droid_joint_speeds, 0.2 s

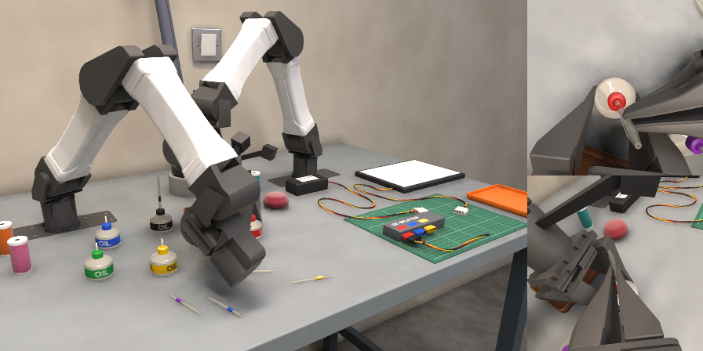R joints 22 45 91 82 24 50, 300 -18 84, -58 75 -33, 79 61 0, 4. L joints 70 24 107 46 116 -96, 292 -10 24, 42 10 -90, 24 -97 1, 41. Camera 957 -415 362, -80 52 -30, 54 84 1

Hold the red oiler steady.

[0.00, -0.02, 0.02, -0.03, -0.03, -0.01, 1.00, 0.00, 0.00, 0.00, 0.00, 0.04, 0.01, 0.50]
